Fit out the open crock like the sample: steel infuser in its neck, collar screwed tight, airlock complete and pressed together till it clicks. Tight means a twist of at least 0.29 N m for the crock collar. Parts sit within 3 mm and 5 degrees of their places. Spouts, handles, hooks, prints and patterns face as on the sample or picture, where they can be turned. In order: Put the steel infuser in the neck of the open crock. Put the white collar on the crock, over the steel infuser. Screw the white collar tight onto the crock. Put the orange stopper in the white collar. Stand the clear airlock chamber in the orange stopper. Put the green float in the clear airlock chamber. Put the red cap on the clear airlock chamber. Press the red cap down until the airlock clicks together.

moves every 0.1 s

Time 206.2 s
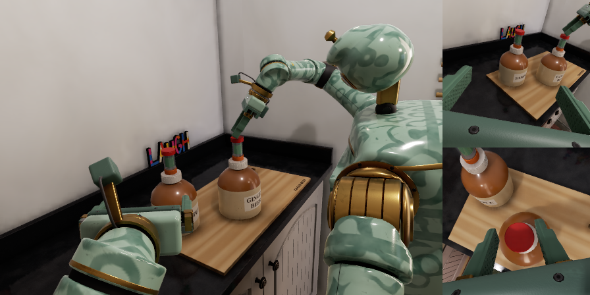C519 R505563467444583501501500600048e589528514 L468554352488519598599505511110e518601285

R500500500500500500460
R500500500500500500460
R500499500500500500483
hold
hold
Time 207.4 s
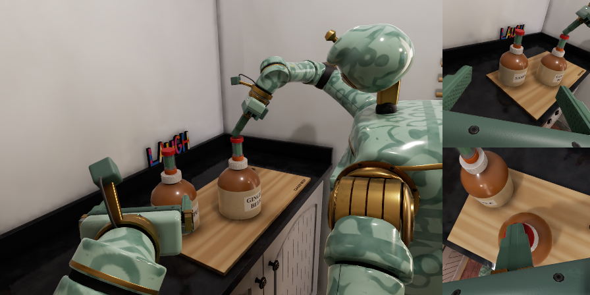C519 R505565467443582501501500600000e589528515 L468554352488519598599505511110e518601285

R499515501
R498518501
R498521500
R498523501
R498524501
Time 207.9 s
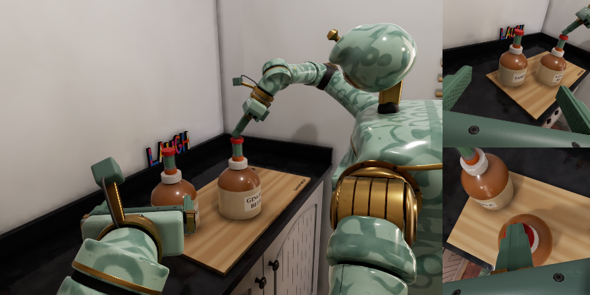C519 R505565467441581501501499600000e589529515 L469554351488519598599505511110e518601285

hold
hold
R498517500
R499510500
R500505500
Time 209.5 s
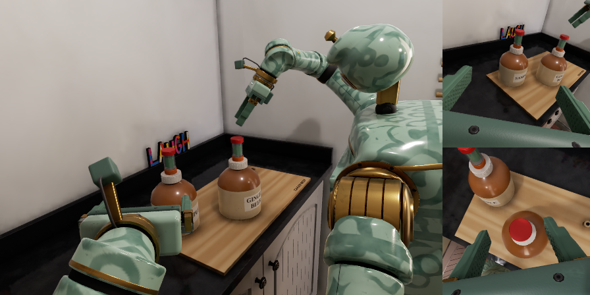C519 R509552467444583501501500600070e593523513 L468554352488519598599505511110e518601285

R517478500
R512485500
R507492500
hold
hold
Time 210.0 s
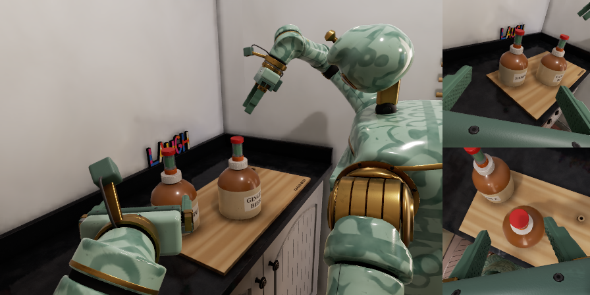C519 R515544467444583501501500600070e597520513 L468554352488519598599505511110e518601285

hold
hold
hold
hold
hold
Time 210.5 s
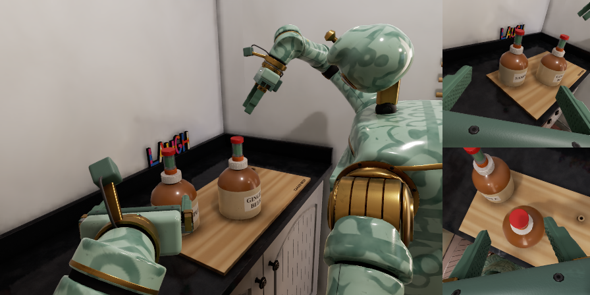C519 R515544467444583501501500600070e597520513 L468554352488519598599505511110e518601285

hold
hold
hold
hold
hold
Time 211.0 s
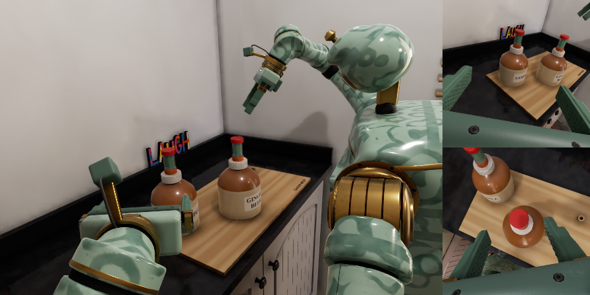C519 R515544467444583501501500600070e597520513 L468554352488519598599505511110e518601285

done
